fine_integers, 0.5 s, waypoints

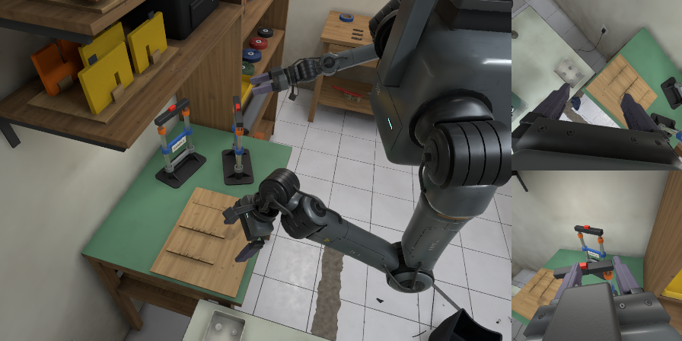R 401 -463 387, 94 17 -29, 18 -98 0, 60. L 408 202 372, 42 5 -90, 36 -93 11, 94. Base. Camera 370 645 1088, 0 -69 -73, -100 -5 5
40058,-46298,38681,-24322,-2183,-18055,5983,40758,20160,37227,29749,6000,6787,9400,0,0,0

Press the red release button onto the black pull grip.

done
